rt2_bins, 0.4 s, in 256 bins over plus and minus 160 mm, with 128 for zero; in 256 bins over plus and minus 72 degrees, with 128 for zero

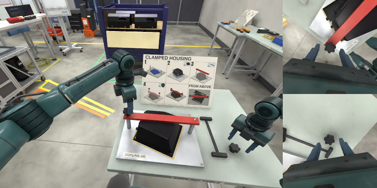R 330 -461 62, -2 -1 -100, -90 -43 2, 60. L 515 -14 169, -1 0 -100, -97 -24 1, 65. Base. Head -9 40. Camera 114 -13 563, 76 -12 -64, -15 -99 0

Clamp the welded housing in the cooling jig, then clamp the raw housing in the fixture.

0 130 129 98 128 128 128 116 128 128 128 128 128 128 105 128 128 128 128 128
